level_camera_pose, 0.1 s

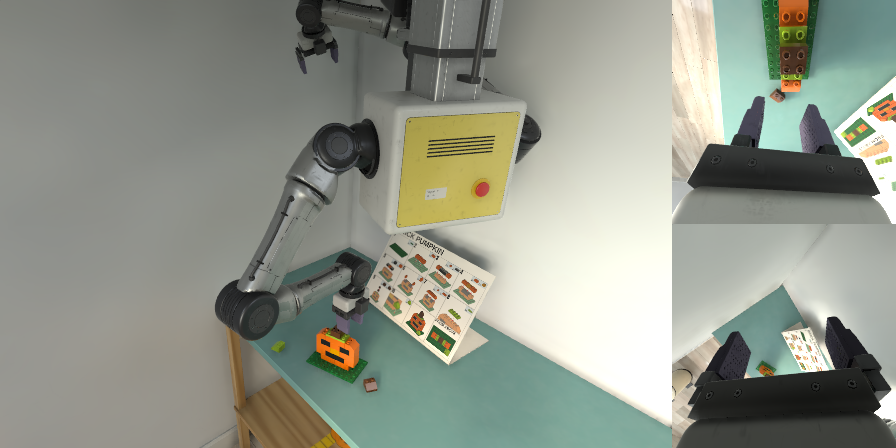R -51 141 1421, 12 85 52, 91 -30 28, 94. L 55 766 940, 0 100 0, 68 0 73, 46. Base. Camera 947, 1 44 90, 100 -2 0
R487535605512585552591470528094 L514692485500600500568500573046 B500500500

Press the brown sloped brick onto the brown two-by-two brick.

L524698475500600500585500553046
